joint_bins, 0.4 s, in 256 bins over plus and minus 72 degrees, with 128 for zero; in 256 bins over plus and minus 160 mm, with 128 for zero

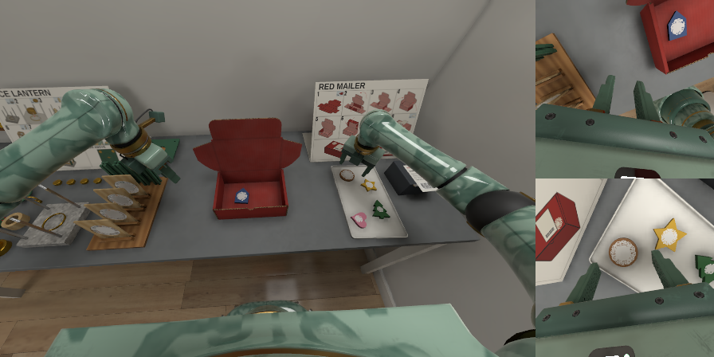R joints 57 42 -52 84 83 -109 110, 567 -340 71, 15 -14 -98, -71 -71 -1, 78. L joints 64 53 -53 113 115 -118 56, 471 250 181, 9 -13 -99, -58 -81 6, 30. Torso joints 295. Base. Head -3 53. Camera 157 -4 572, 60 -3 -80, -5 -100 0

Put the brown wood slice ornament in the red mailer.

124 123 127 118 118 139 120 173 128 128 128 128 128 128 128 69 128 128 128 128 128 128
